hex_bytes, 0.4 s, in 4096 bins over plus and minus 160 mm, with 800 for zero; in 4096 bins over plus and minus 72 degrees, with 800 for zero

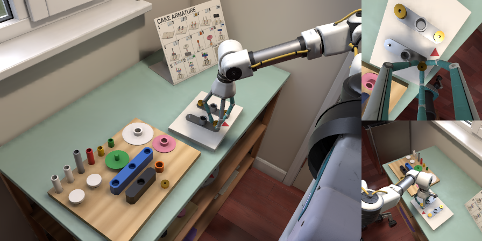R 185 768 812, -1 100 0, 86 0 -51, 23, tips 0 -16 199, 15 10 199, -17 10 200. Base. Camera 830, 5 69 73, 100 -7 0

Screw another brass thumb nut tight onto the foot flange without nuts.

80E7FF85B800800800F39800800800800800800800800800800800800
